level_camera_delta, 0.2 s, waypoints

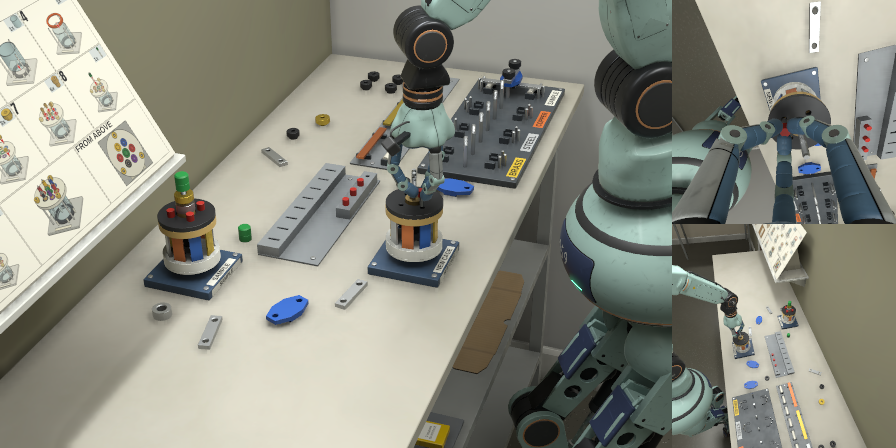R 101 826 1433, 0 100 0, -42 0 91, 7, tips 0 -10 146, 11 6 145, -10 6 146. Base. Camera 977, -2 52 85, 100 4 0

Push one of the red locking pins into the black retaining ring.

R500505500500500500493t500507496i491494495m509495495 B500500500
